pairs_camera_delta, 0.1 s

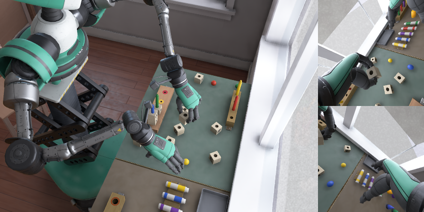R 18 187 1113, -1 64 77, 95 24 -19, 96, tips 15 -12 123, 21 106 124, 4 106 125, -13 107 122, -28 104 102. L 103 39 1236, 0 64 77, -67 -57 47, 29, tips 15 -24 124, 24 -68 125, 6 -68 126, -10 -42 56, -22 -41 51. Base. Camera 1157, 1 -63 -78

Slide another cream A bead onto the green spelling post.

R: position x=+0 y=+0 z=+0 rotation rx=-0.1 ry=+0.0 rz=+0.0 | L: position x=-29 y=-37 z=+13 rotation rx=+0.6 ry=-6.7 rz=-7.4 grip=-15 thumb thumb_x=+1 thumb_y=-14 thumb_z=-4 index index_x=-1 index_y=+8 index_z=-2 middle middle_x=+0 middle_y=+8 middle_z=-2 ring ring_x=-1 ring_y=-1 ring_z=-1 little little_x=+0 little_y=+0 little_z=+0 | base forward=+0 left=+0 turn_left=+0.0
